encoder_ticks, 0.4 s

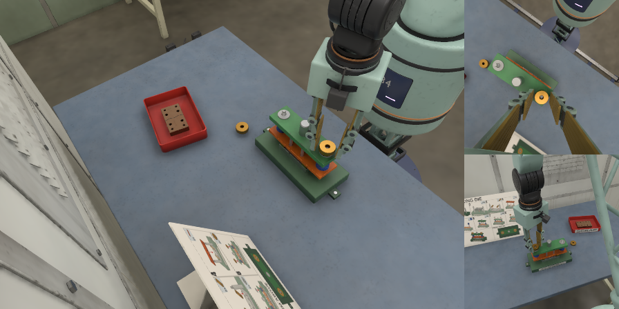R joints -11 28 141 0 11 -15, 500 95 157, 0 0 -100, -45 89 0, 46. Torso joints 220. Base. Camera 929 376 790, -31 -50 -81, -81 59 -6
1917,2370,3652,2044,2169,1880,46,220,0,0,2048

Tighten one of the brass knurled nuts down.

1918,2370,3651,2049,2169,1441,46,220,0,0,2048
